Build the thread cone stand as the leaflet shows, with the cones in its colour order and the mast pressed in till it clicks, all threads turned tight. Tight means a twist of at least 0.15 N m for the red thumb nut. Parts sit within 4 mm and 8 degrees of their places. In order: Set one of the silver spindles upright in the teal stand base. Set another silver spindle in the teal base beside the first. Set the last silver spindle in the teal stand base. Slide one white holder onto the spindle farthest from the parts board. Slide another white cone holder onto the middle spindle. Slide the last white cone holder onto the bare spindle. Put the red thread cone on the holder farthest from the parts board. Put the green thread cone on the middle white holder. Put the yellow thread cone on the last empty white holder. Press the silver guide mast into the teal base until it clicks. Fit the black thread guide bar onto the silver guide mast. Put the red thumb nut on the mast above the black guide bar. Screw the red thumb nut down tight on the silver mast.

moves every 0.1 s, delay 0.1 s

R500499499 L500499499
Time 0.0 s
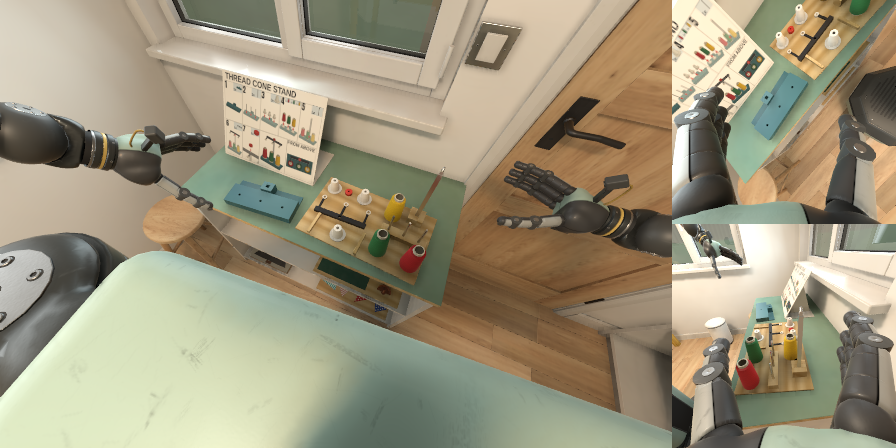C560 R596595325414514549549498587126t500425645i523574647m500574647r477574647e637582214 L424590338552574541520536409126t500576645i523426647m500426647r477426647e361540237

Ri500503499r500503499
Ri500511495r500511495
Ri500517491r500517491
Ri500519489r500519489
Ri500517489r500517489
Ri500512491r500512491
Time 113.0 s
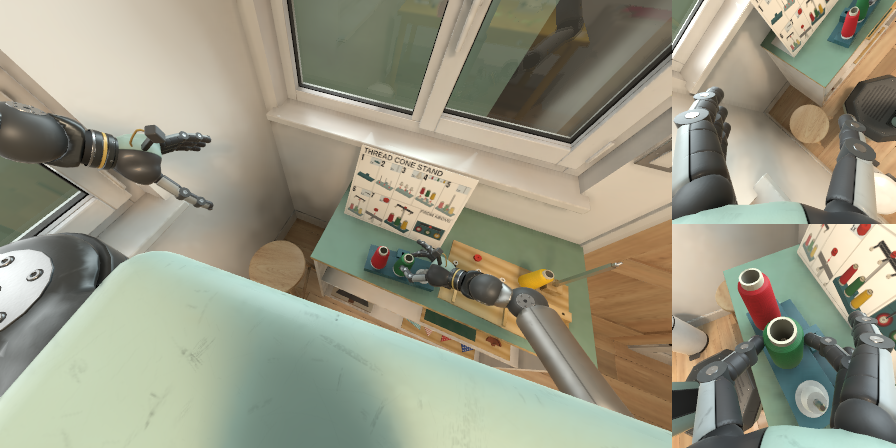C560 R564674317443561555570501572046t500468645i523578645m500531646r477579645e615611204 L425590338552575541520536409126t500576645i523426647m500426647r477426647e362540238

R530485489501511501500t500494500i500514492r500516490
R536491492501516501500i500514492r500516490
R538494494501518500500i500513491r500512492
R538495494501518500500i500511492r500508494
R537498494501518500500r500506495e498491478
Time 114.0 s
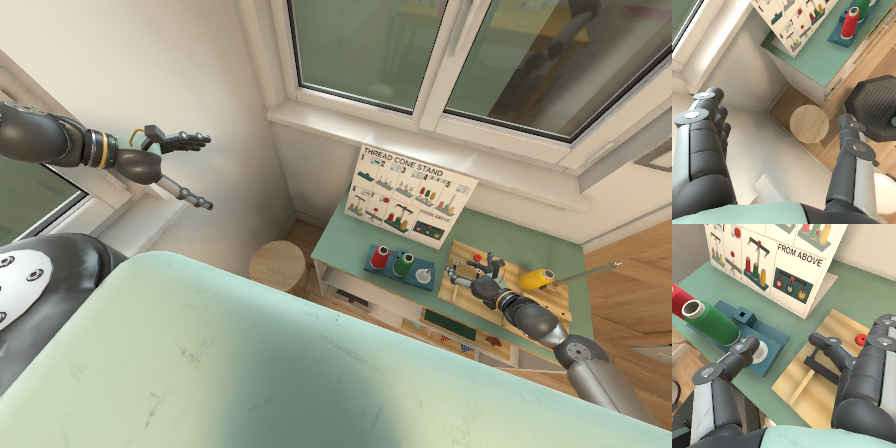C559 R601668311481560578597501523057t500462645i523600632m500537646r477602629e614602182 L425590338552575541520536409126t500576645i523426647m500426647r477426647e361540238

R537505495500518500500
R537505495501518500500r500501499
R538505495501519499500i500503497r500502498e488508496
R537505495500519499500
R537504495500518499500
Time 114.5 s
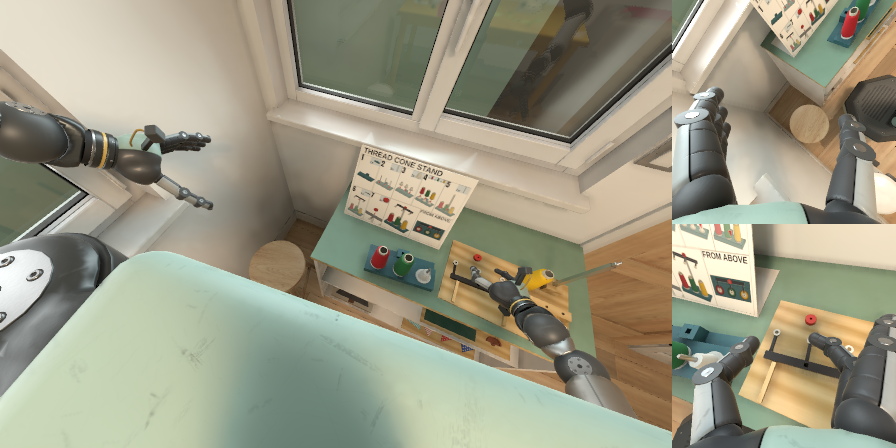C559 R625671308512560579599500485057t500462645i523600632m500537646r477601631e606606178 L425590338552575541520536409126t500576645i523426647m500426647r477426647e361540238

R537504495501518500500
R537504496501518500500
R538503496500518499500
R538503496500518499500e492511512
R537503496500518499500e493511514
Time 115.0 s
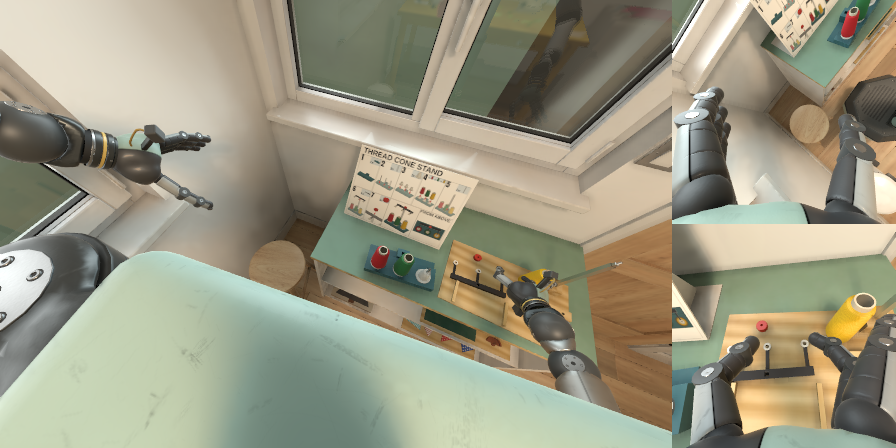C559 R644673306535559573590500456057t500462645i523600631m500537646r477601631e601612181 L425590338552575541520536409126t500576645i523426647m500426647r477426647e361540238

R536502496500518499500e494512516
R533502496500517500500e495512516
R528501497500514500500e496509516
R522501497500511499500e497507514
R516500497500508499500e499504510
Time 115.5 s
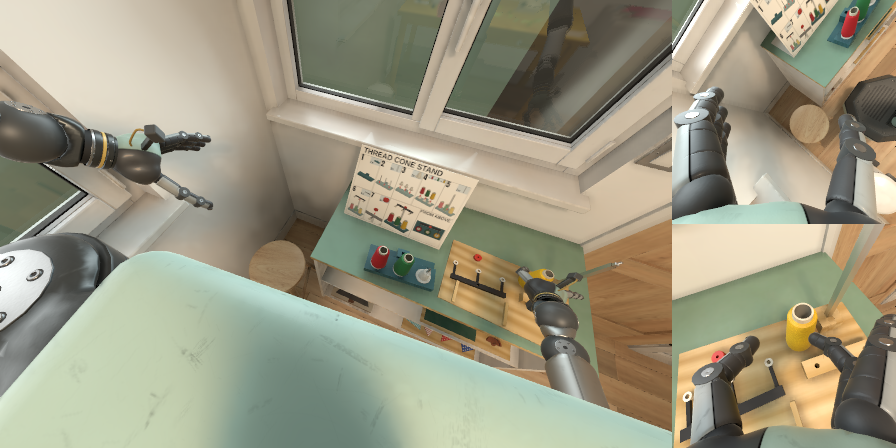C559 R663675304556559558572500431057t500462645i523600631m500537646r477601631e598618189 L425590338552575541520536409126t500576645i523426647m500426647r477426647e361540238

R509500498500505500500
R505500499
hold
hold
hold
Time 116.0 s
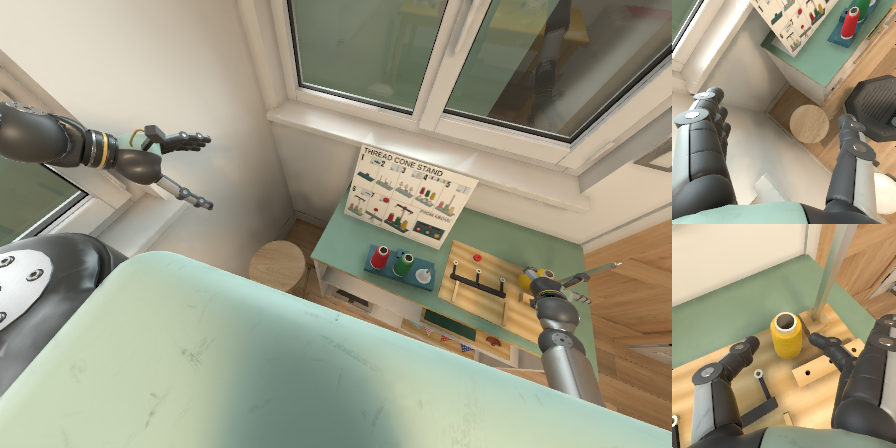C559 R668675304561558553566499425057t500462645i523600631m500537646r477601631e598619192 L425590338552575541520536409126t500576645i523426647m500426647r477426647e361540238

hold
R505505502501500500500
R510511505
R511515507
R511516508
R508512506
R505508503
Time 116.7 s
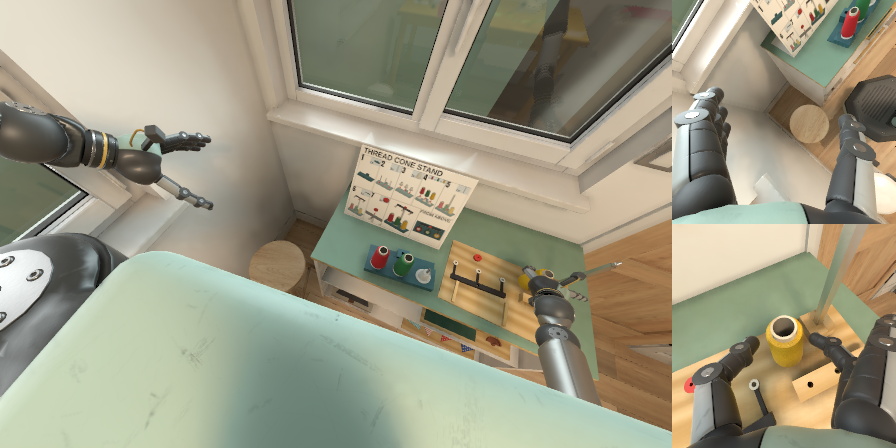C559 R673681307561558554566500425057t500462645i523600631m500537646r477601631e598621198 L425590338552575541520536409126t500576645i523426647m500426647r477426647e361540238

R502504501
R500501500501501500500
hold
R500499499500500500500
hold
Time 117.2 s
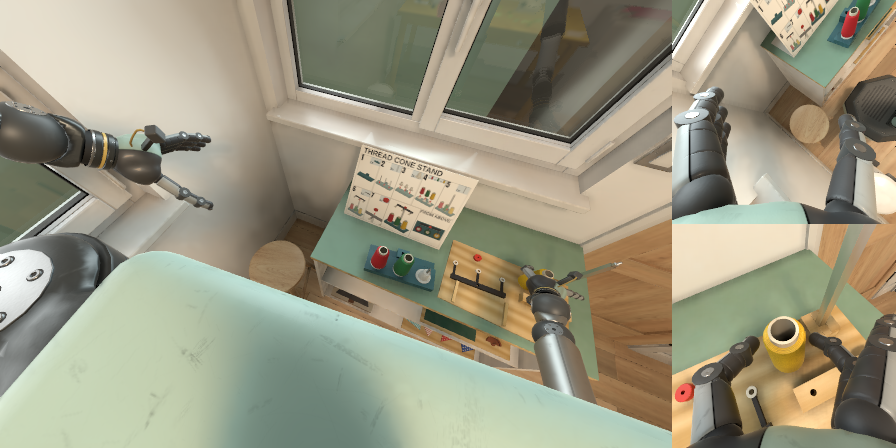C559 R674683308562558554566500425057t500462645i523600631m500537646r477601631e598621201 L425590338552575541520536409126t500576645i523426647m500426647r477426647e361540238

Rt500502500i500502498m500499500r500502498
Rt500505500m500495500
hold
Rt500505500m500495500
Rt500505500i500503497m500495500
Rt500505500m500495500
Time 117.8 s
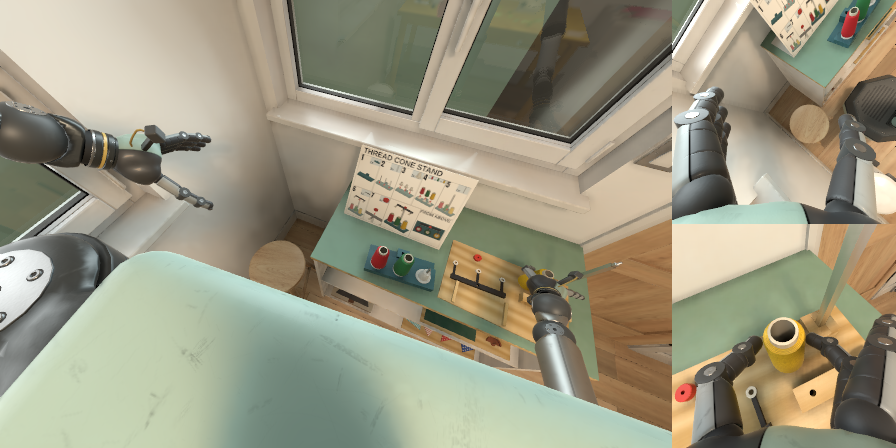C559 R674683308562558554566500425049t500466645i523599632m500532646r477600631e598621201 L425590338552575541520536409126t500576645i523426647m500426647r477426647e361540238

Rt500505500
Rt500505500m500501500
Rt500503499m500495499r500502498
Rt500508498i500501499m500486497r500499500
Rt500512496i500497502m500477493r500496503
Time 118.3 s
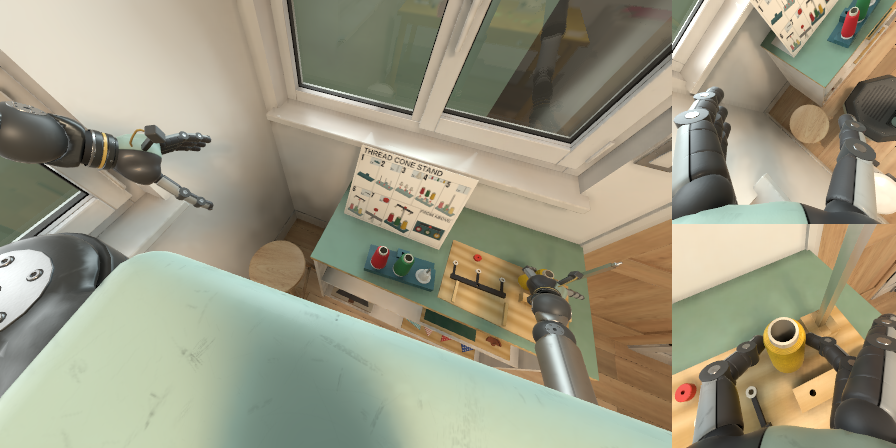C559 R674683308562558554566500425043t500470645i523599633m500531647r477600631e598621201 L425590338552575541520536409126t500576645i523426647m500426647r477426647e361540238

Rt500513496i500495504m500477493r500494505
Rt500514496i500495504m500477493r500495504
Ri500497502r500496502
Ri500498502r500497502
Ri500498501
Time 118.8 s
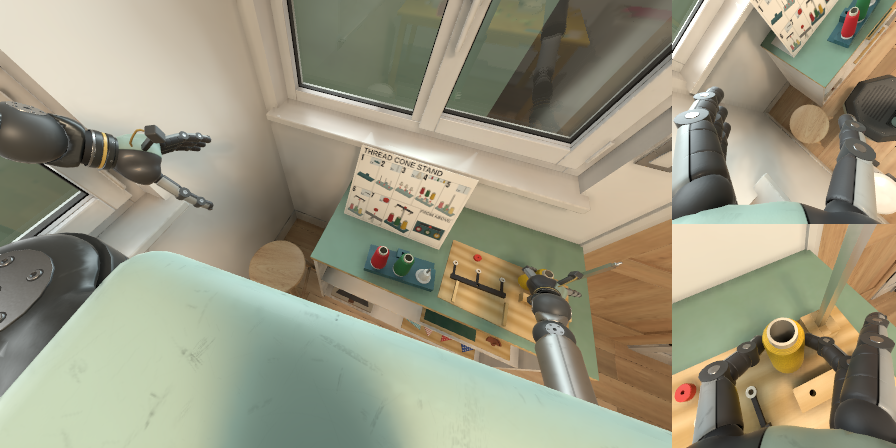C559 R674683308562558554566500425040t500471645i523591638m500528646r477591638e598621201 L425590338552575541520536409126t500576645i523426647m500426647r477426647e361540238

Ri500498501r500494503
Rr500496503
R500498499
R499490499r500496502
R498481499r500501499e504496491
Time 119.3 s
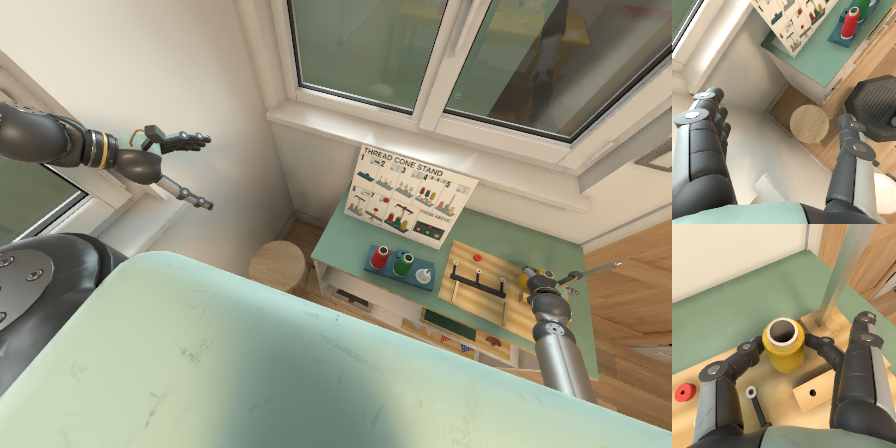C559 R674683308562558554566500425040t500471645i523584643m500528646r477587641e598621201 L425590338552575541520536409126t500576645i523426647m500426647r477426647e361540238

R491475499500497500500e505493485
R482473498500493500500r500499500e504491479
R471475498501488500500e503489474
R461479499501484500500e503488471
R456481499500483500500r500496502e503486472
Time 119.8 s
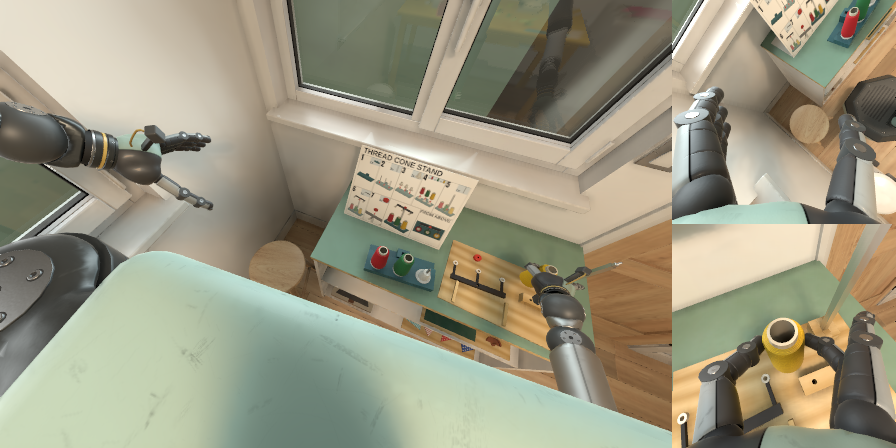C559 R666672308555558560573500432040t500471645i523584643m500528646r477584642e600617191 L425590338552575541520536409126t500576645i523426647m500426647r477426647e361540238

R454482499500482500500e504485475
R456482499500482500500e506484478
R456484499500482500500r500497501e507484481
R455484500501482500500e508483484
R456484500501482500500e510483487
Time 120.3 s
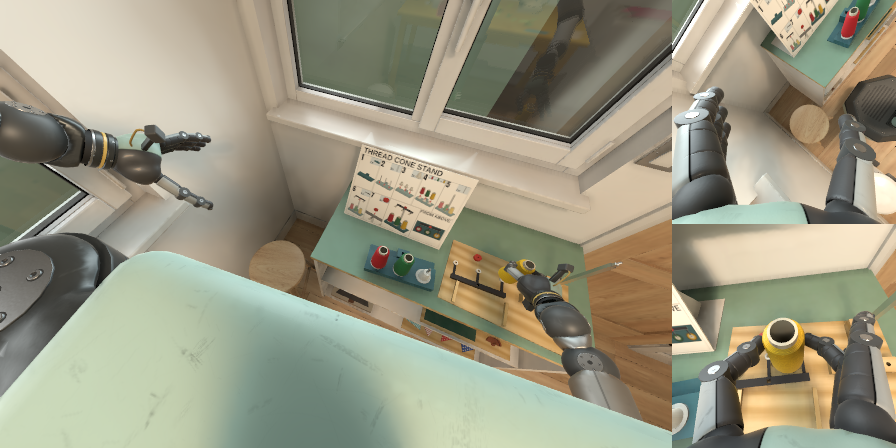C559 R641662308533558574591500459040t500471645i523584643m500528646r477580644e603609178 L425590338552575541520536409126t500576645i523426647m500426647r477426647e361540238

R456485499500482500500
R455487500500482500500
R456489500500482501500
R456491500500482501500
R455493500500482500500e512491502
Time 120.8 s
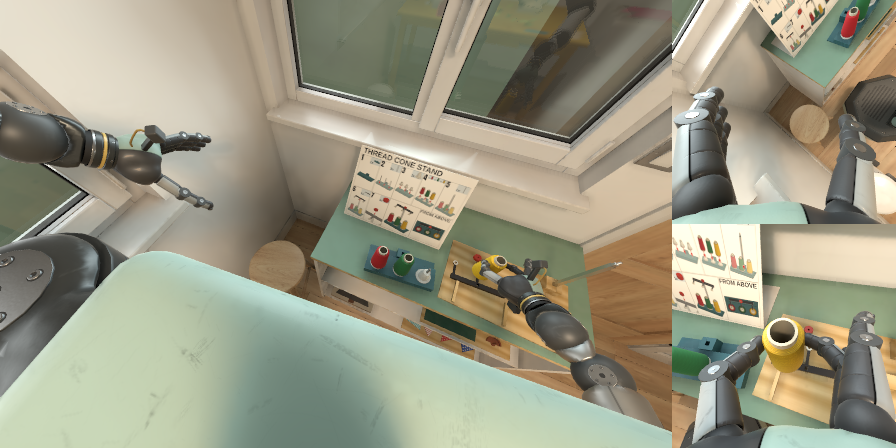C559 R616655308507558581600500492040t500471645i523584643m500528646r477578645e607602173 L425590338552575541520536409126t500576645i523426647m500426647r477426647e361540238

R455496500500482500500e512493505
R458499500501483500500e509496507
R461501500500484501500e507500509
R468503500500487501500e505502509
R475503500500489500500
